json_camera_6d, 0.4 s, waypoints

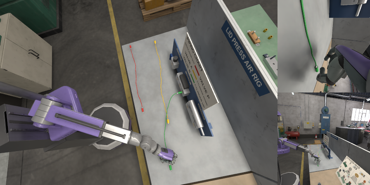R 198 447 829, 24 91 34, 97 -21 -12, 11, tips 17 27 104, 18 69 105, 6 36 86, -9 31 78, -19 32 70. Base. Camera 980, -16 -30 -94
{"arm": {"position": [0.198, 0.447, 0.829], "rotation": [0.036, -0.355, 0.934, 0.971, -0.208, -0.116], "gripper": 0.011, "thumb": [0.017, 0.027, 0.104], "index": [0.018, 0.069, 0.105], "middle": [0.006, 0.036, 0.086], "ring": [-0.009, 0.031, 0.078], "little": [-0.019, 0.032, 0.070]}, "base": [0.000, 0.000, 0.000]}

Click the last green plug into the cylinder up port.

{"arm": {"position": [0.199, 0.453, 0.831], "rotation": [0.026, -0.344, 0.939, 0.970, -0.218, -0.106], "gripper": 0.011, "thumb": [0.017, 0.027, 0.105], "index": [0.018, 0.068, 0.105], "middle": [0.006, 0.036, 0.086], "ring": [-0.009, 0.031, 0.077], "little": [-0.018, 0.032, 0.070]}, "base": [0.000, 0.000, 0.000]}
